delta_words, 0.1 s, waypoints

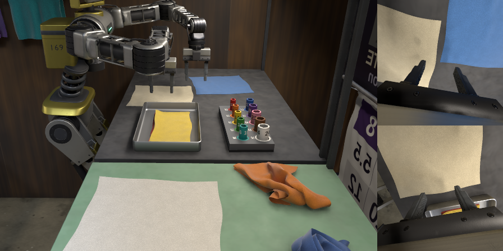R -97 442 1280, 0 100 8, 100 0 0, 65. L 36 438 1423, 0 99 -10, 100 0 -1, 65. Base. Camera 507, 1 42 91, 100 -1 0

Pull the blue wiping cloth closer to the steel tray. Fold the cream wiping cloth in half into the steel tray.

R right 4 up 4 away 1 tipnear 2 close 9 L left 55 up 5 away 18 tipnear 1 cw 1 close 9 B500500500
